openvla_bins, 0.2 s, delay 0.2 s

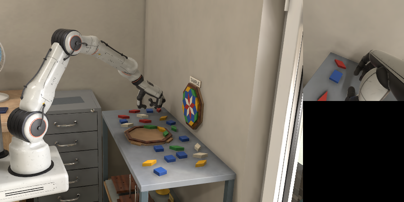R -6 44 1899, -6 88 48, 98 -3 18, 23, tips 24 35 155, 24 98 157, 9 62 105, -14 58 93, -30 55 85. Base. Camera 618, 3 -96 -28

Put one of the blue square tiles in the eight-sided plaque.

125 126 143 128 130 129 42 128 128 128 128 128 128 128 128 128 128 128 128 128 128 128 128 128 128
